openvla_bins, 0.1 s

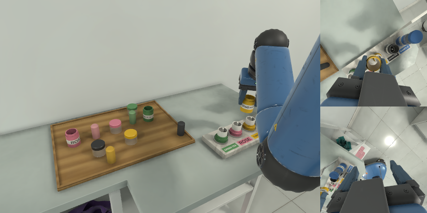R 662 -113 736, -1 86 51, 97 13 -21, 94. L 299 -20 705, 8 62 78, 97 14 -21, 40. Base. Camera 475, 1 -86 -51

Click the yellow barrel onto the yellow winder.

128 128 128 128 128 128 255 132 132 130 128 130 129 95 128 128 128
